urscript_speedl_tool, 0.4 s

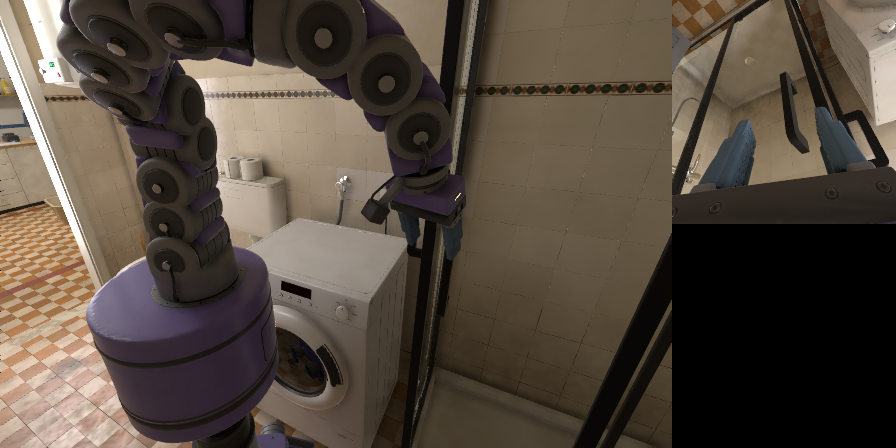R 151 224 440, 29 91 29, -70 -1 72, 60. Base. Camera 1452, -1 40 92, 100 2 0

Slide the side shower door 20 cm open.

speedl(in_tool([-0.059, -0.019, 0.118, -0.24, -0.06, -0.53]), a=5)
rq_move(92)
set_base([0.000, 0.000, 0.000])
